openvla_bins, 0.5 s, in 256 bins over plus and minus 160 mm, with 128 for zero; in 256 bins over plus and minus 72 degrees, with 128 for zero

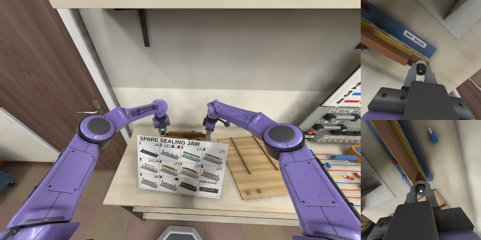R 183 88 785, 0 72 69, 32 -65 68, 24. L -116 79 794, -1 72 69, -94 23 -25, 24. Base. Camera 707, 0 -72 -69

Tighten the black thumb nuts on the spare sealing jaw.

128 128 128 128 181 178 38 128 128 128 128 181 178 37 128 128 128
